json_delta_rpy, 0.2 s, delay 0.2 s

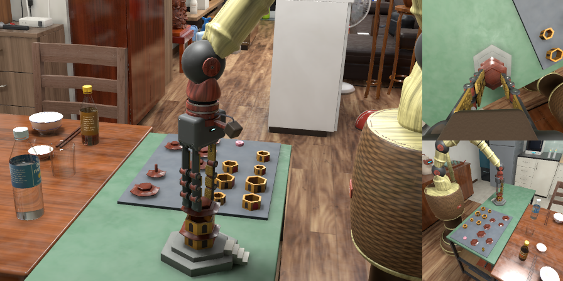R 531 338 143, 0 0 -100, -49 -87 0, 40. Base. Camera 337 1301 649, 17 -92 -37, -98 -19 2

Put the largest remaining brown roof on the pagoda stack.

{"arm": {"position": {"x": -0.2, "y": 0.8, "z": -6.0}, "grip": 0.25}}
